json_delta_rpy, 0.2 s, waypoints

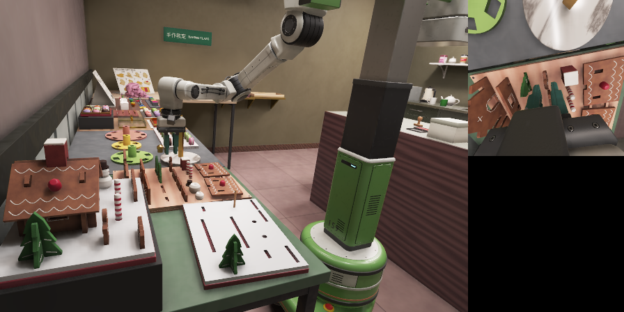R 737 -129 80, 0 0 -100, -100 0 0, 21. Base. Camera 927 888 404, -38 -87 -31, -92 38 7

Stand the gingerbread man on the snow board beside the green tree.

{"arm": {"position": {"x": 0.8, "y": 0.5, "z": -8.9}, "rotation": {"roll": -0.1, "pitch": 0.0, "yaw": 0.1}}, "base": {"forward": 0.1, "left": -0.3, "turn_left": 0.0}}
